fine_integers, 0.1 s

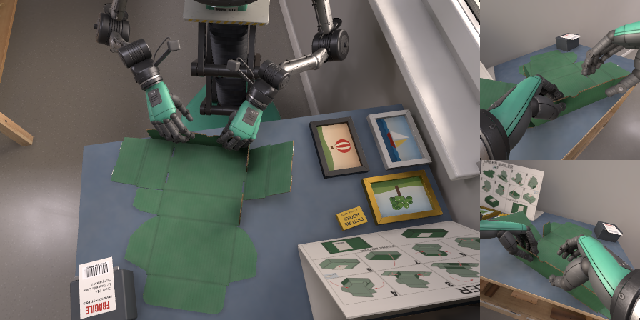R 486 -57 921, 10 50 -86, 96 17 21, 48, tips 15 16 124, 21 79 125, 4 79 125, -12 78 121, -28 81 109. L 492 33 879, 5 -52 -85, -99 11 -12, 0, tips 16 -44 123, 21 -56 125, 3 -54 124, -12 -53 121, -28 -52 109. Base. Camera 881 112 1626, -40 -3 -92, -8 100 0
48583,-5656,92123,-17466,-22049,-6857,4819,1495,1552,12437,2074,7878,12512,384,7864,12525,-1249,7776,12144,-2777,8079,10923,49219,3297,87904,18031,-20780,6277,0,1634,-4394,12307,2122,-5565,12522,322,-5411,12431,-1219,-5301,12085,-2761,-5241,10924,0,0,0

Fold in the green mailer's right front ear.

48442,-7187,92355,-15917,-23599,-7666,5020,1502,1427,12434,2071,7964,12507,386,7940,12520,-1248,7972,12146,-2784,8150,10917,49310,3310,86514,18127,-20697,6020,0,2234,-8293,9707,1910,-3211,11328,482,-4237,11873,-1149,-4904,11962,-2692,-5196,10852,5,13,-1
